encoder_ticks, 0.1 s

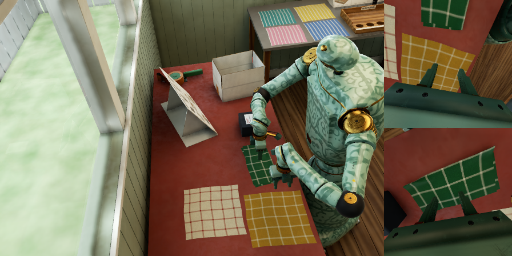R joints 63 5 -70 97 108 -139 -41, 407 28 65, 0 -1 -100, 11 99 -1, 50. L joints 72 65 -73 133 115 -112 12, 361 261 109, -1 -1 -100, -100 0 1, 50. Torso joints 297. Base. Camera 696 1115 1353, 1 -72 -70, -99 9 -11
2767,2104,1256,3154,3278,468,1583,50,2870,2792,1220,3561,3351,772,2189,50,297,0,0,2048

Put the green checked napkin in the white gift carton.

2755,2083,1273,3124,3258,467,1503,51,2869,2807,1226,3559,3355,774,2172,50,297,0,0,2048
